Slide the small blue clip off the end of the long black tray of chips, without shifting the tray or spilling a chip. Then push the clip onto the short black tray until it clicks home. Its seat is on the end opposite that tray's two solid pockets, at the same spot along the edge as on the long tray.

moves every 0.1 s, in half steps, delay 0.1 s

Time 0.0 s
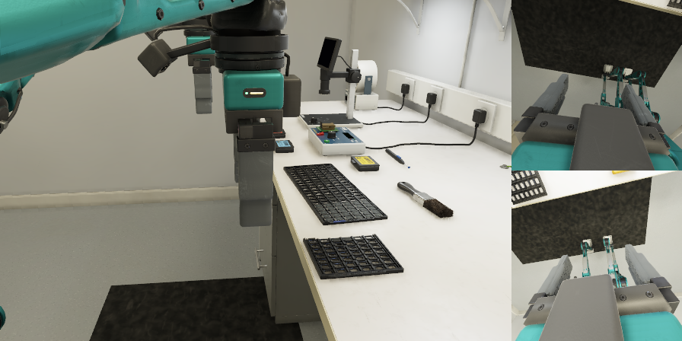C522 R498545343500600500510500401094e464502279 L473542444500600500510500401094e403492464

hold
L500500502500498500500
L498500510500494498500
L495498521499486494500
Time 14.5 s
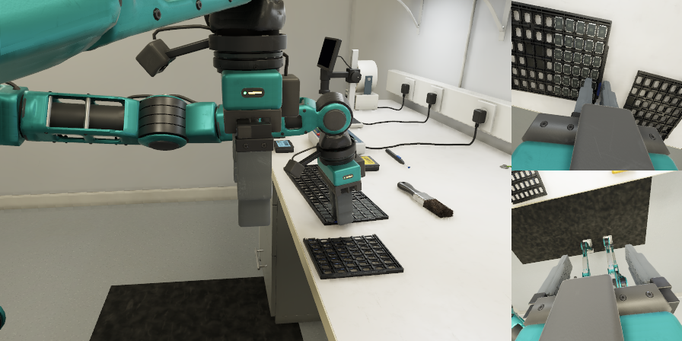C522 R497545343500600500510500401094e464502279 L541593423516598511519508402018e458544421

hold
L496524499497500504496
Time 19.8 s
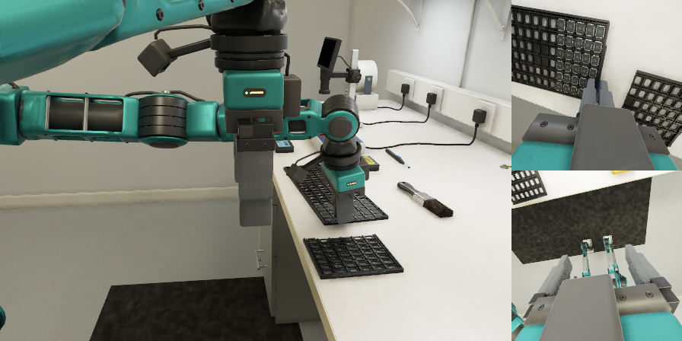C522 R498545343500600500510500401094e464502279 L541592422514596524519521404009e460542416

hold
L502502498
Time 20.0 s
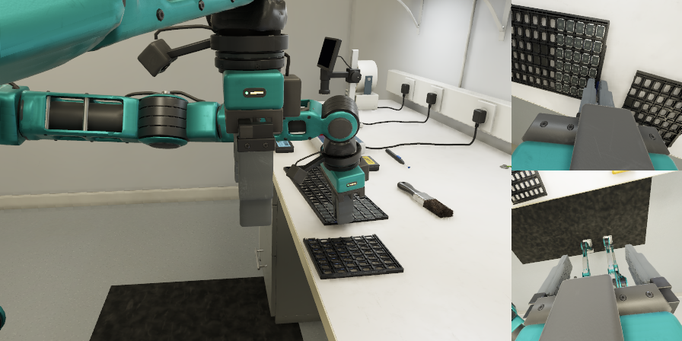C522 R498545343500600500510500401094e464502279 L541592422514596524519521404009e460542416

L502504498
L500504500
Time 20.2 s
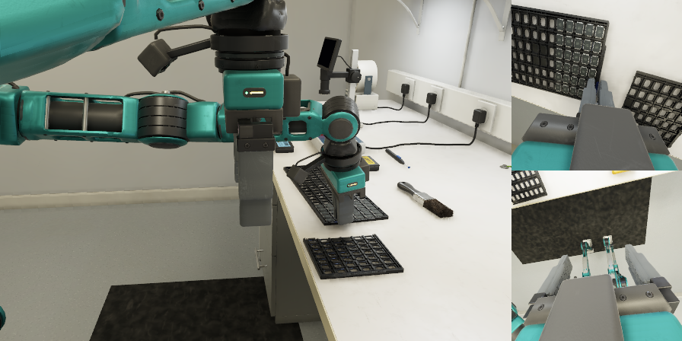C522 R498545343500600500510500401094e464502279 L541592422514596524520521404009e460542416

L500506500
L500510500
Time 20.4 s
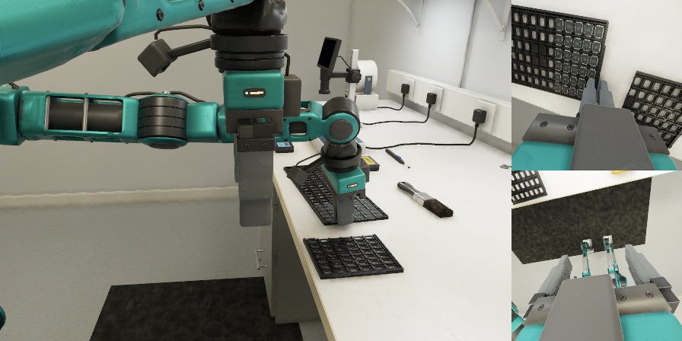C522 R498545343500600500510500401094e464502279 L541593422514596524520521404009e460542415

L500514500
L498520500
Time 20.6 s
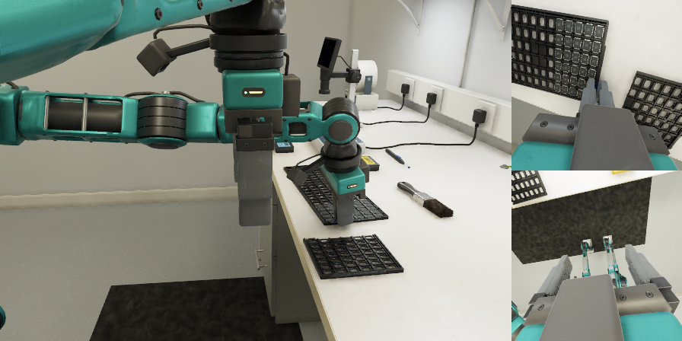C522 R498545343500600500510500401094e464502279 L541593422515596524520521404009e460542415

L498524500
L498526500
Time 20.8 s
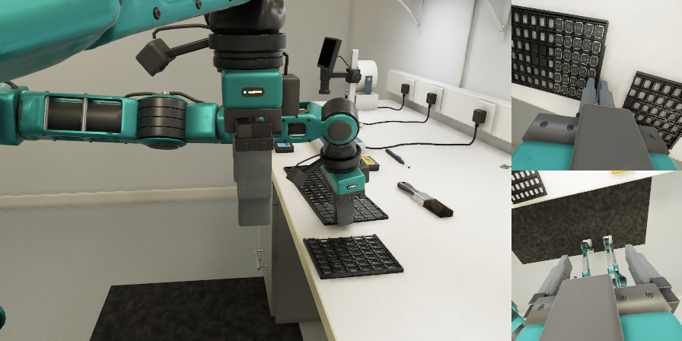C522 R497545343500600500510500401094e464502279 L541593422515596524519521404010e460542416

hold
hold
L498526500498500502497
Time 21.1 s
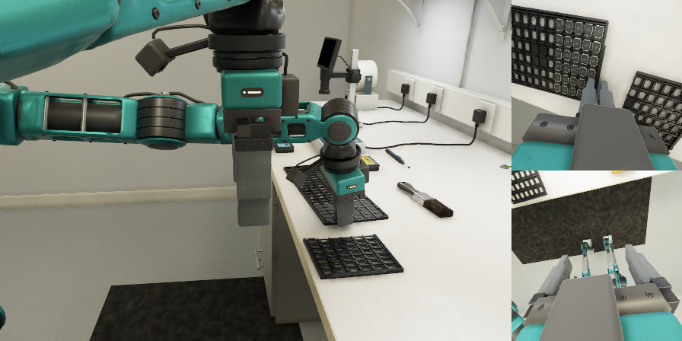C522 R497545343500600500510500401094e464502279 L541593422515596525519522404010e460542415

hold
hold
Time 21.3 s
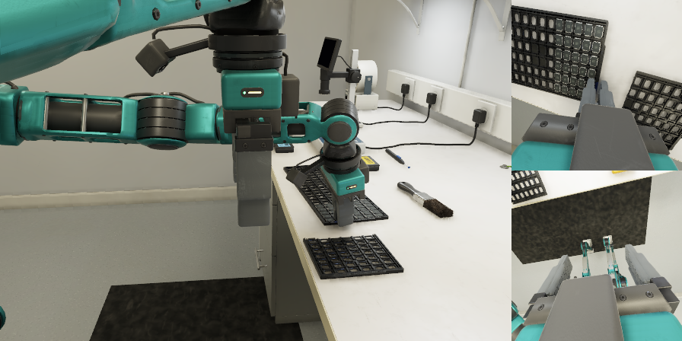C522 R497545343500600500510500401094e464502279 L541593422515596525519522404010e460543416

L498526498495500503497
hold
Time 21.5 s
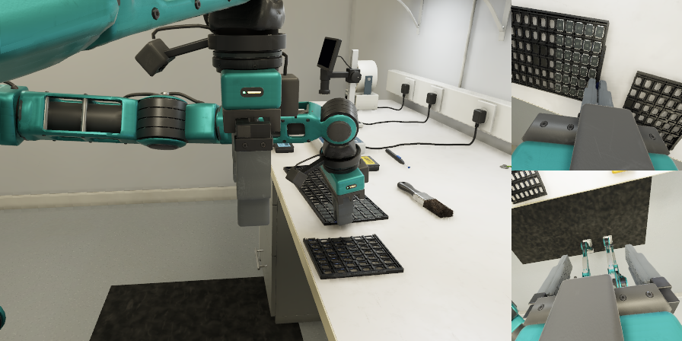C522 R497545343500600500510500401094e464502279 L541593422515596525519522404004e460543416

hold
hold
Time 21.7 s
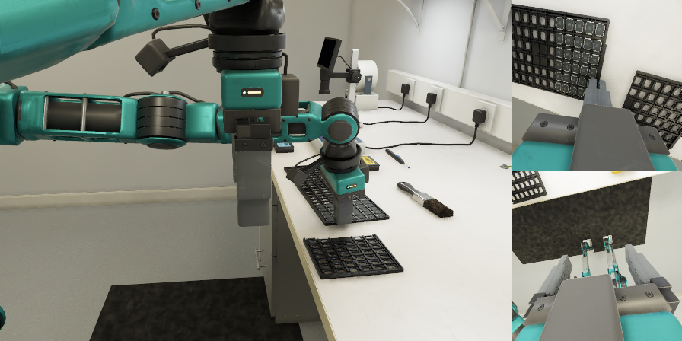C522 R497545343500600500510500401094e464502279 L541593422515596524519521404003e460542415

L500526500498500502497
hold
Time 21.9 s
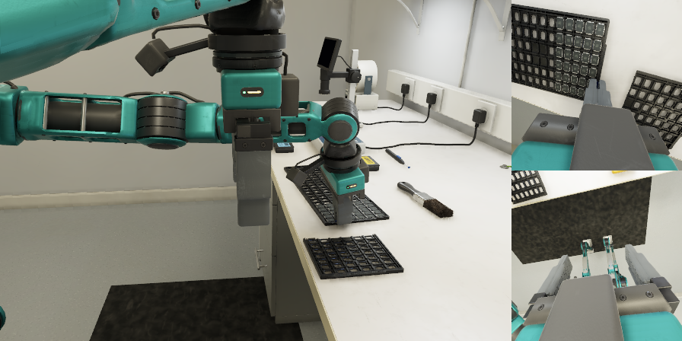C522 R497545343500600500510500401094e464502279 L541593422515596524519521404003e460542415

hold
L500520500500500500504
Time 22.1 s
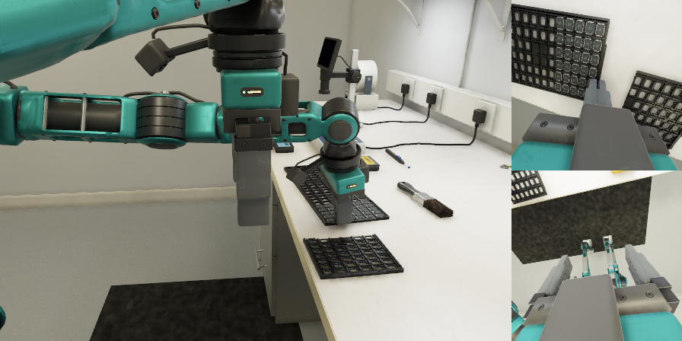C522 R497545343500600500510500401094e464502279 L541593422515596524519521404003e460542415

L500514500
L500506500498500502500
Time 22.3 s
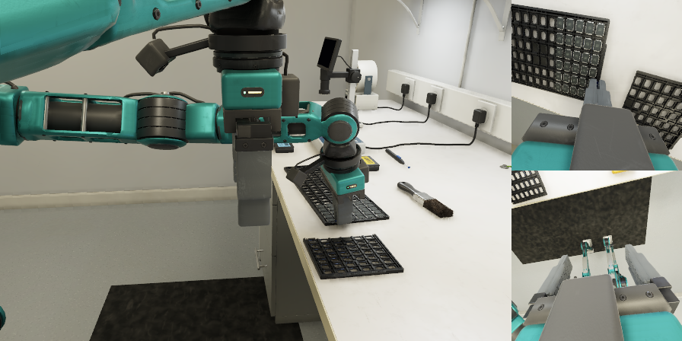C522 R497545343500600500510500401094e464502279 L541593422515596525519522404003e460542415

L500500500
L500494500
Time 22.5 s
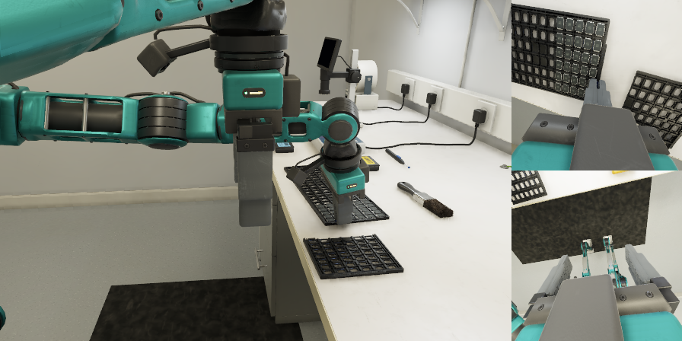C522 R498545343500600500510500401094e464502279 L541593422514596524519521404003e460542416

L500488498
L501480496494500499500
